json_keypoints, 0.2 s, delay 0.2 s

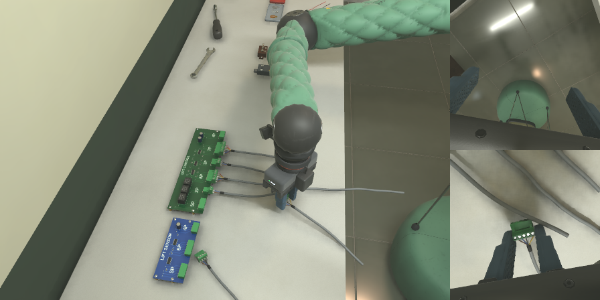R 780 -254 838, 0 0 -100, -98 -18 0, 25. L 733 155 993, 0 0 -100, 0 -100 0, 110. Camera 1154 99 1532, -36 -58 -73, -83 55 -2
{"right": {"points": [779.7, -254.3, 957.9, 801.8, -250.0, 838.0, 757.8, -258.3, 837.9]}, "left": {"points": [733.2, 154.6, 1113.1, 733.0, 89.9, 993.0, 732.9, 219.9, 993.3]}}

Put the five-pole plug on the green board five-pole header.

{"right": {"points": [839.3, -284.3, 973.6, 847.6, -279.2, 853.6, 830.0, -288.9, 853.7]}, "left": {"points": [733.6, 154.5, 1112.9, 733.1, 89.9, 992.7, 733.2, 219.9, 993.1]}}
